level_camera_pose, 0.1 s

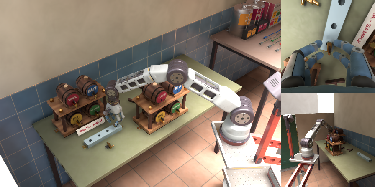R -153 1245 1275, -1 100 0, -83 -1 55, 27, tips 19 -22 147, 18 22 146, -18 21 146, -18 -22 146. Base. Camera 1329, 0 63 78, 100 0 0
R462811569499600500417499555027t500500500i500500500m500500500r500500500 B500500500

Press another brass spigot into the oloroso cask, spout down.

R462812569500600500418500558027i500501500
